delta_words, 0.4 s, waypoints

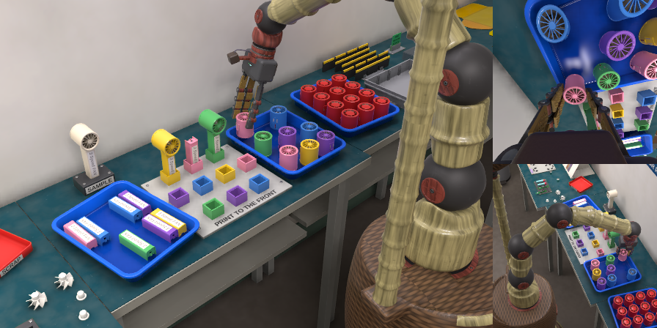R -12 776 1320, -25 96 -10, 45 2 -89, 47. Base. Camera 1660, -1 58 82, 100 1 0

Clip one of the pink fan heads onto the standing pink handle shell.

R left 12 up 86 near 17 tipaway 26 ccw 17 tipright 5 close 9 B500500500
